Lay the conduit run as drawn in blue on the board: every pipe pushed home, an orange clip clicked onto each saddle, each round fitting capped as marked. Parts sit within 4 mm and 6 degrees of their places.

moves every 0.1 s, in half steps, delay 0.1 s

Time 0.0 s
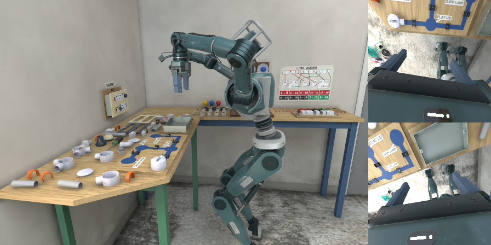C514 R500537581499600500533500594110e546495639 L498527503501600500533500594110e554490457

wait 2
L496502497501500502500
L492506493500502504500
L488510488501504506500
L482514486502504508500
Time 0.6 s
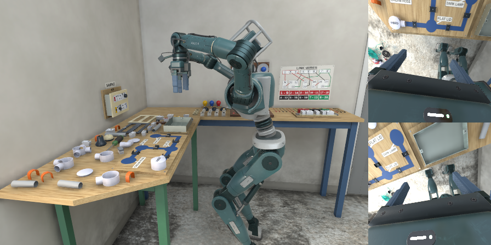C514 R500537581499600500533501594110e546495639 L497528501498600500535500594110e554491455

L476518483503506510500
L470522479502508513500
L466526476501510515500
L462530476501510520500
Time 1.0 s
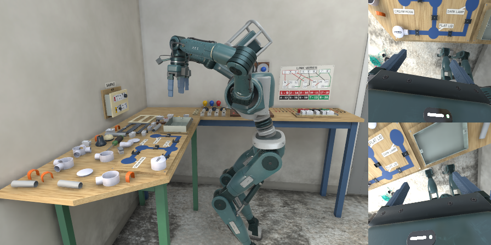C514 R500537581499600500533501594110e546495639 L491533497489599502540502592110e553498451

L456534479502512521500
L451534482500516522500
L446536486499520525500
L443538492498522528500
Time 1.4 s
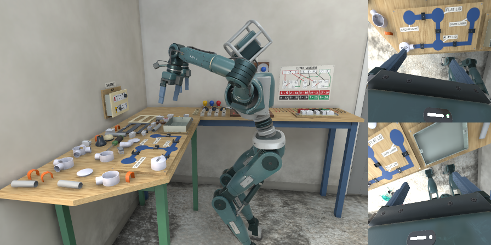C514 R500537581499600500533501594110e546495639 L480541493473596505549510586110e552510446

L440538500497524530500
L436536511494526534500e472580489
L433532526493530537500e466586494
L429526541492534542500e462582501
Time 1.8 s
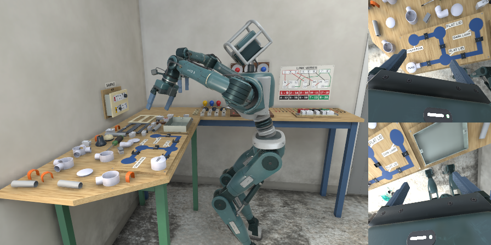C514 R500537581499600500533501594110e546495639 L467548496452587510561526575110e546526444

L430516557491536545500e459584511
L432500575491538549500e453584518
L430486590491536554500e446580531
L431466605493534559500e443572539
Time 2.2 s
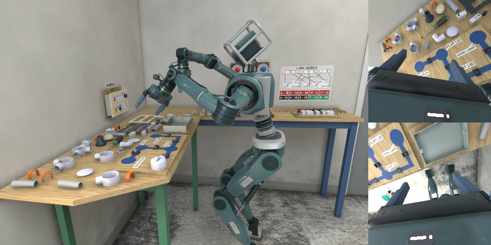C514 R500537581499600500533500594110e546495639 L452549512428566521565554554110e536544448

L434446615498532563500e441564549
L443430626502532568500e442558555
L458414638504532572500e439552566
L474402648503534574500e438542573
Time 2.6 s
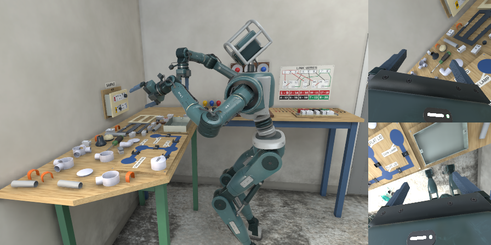C514 R500537581499600500533500594110e546495639 L440535539412525541542581540110e522557460

L489398650501536575500e441530575
L499412639501534571500e451520568
L503434621500532564500e459510562
L509456609495532558500e466506554
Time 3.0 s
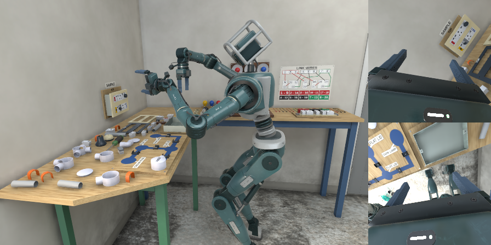C514 R500537581499600500533500594110e546495639 L439516570424481562505594535110e511562476

L519474607490532556500e470502552
L530488608487534555500e472498552
L545502611484536554500
L561516611481538556500
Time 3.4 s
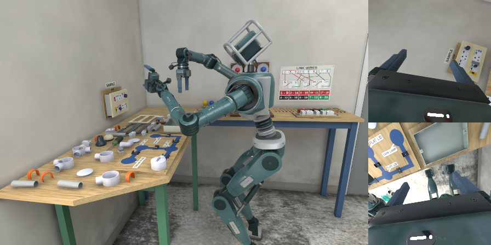C514 R500537581499600500533500594110e546495639 L446512594455462581473592528110e504562488

L574528606474538560500e475480550
L583540597468538562500e477476549
L590558589463540565500e478470546
L588574575456540566500e480462541
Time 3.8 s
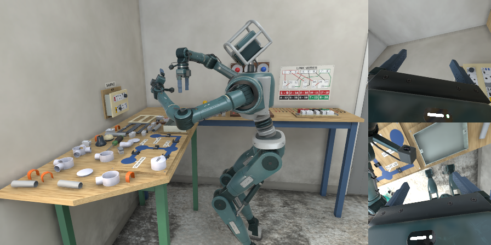C514 R500537581499600500533500594110e546495639 L464521616498471596440577522110e499557498

L579590557450540567500e482458540
L566604539447540564500e484454537
L546614517442536559500e486454536
L526616498440532556500e491456531
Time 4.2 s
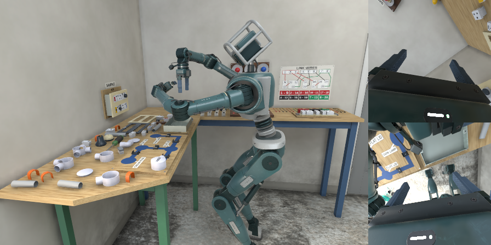C514 R500537581499600500533500594110e546495639 L478542625530516594415549519110e496548506

L507612479439530552500e492454533
L491604462439526548500e494456529
L477590449441522542500e496454524
L467574438442518537500e496458524
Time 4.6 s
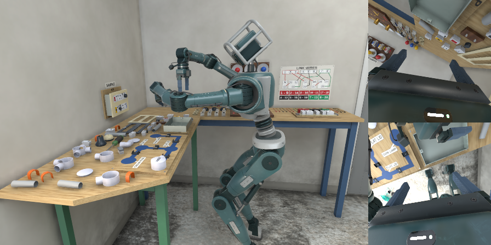C514 R500537581499600500533500594110e546495639 L477565617532565569405524521110e495538512

L458558432442512533500e498462528
L456542433445508529500e500466527
L455528431449506527500e502470521
L459514433456504524500
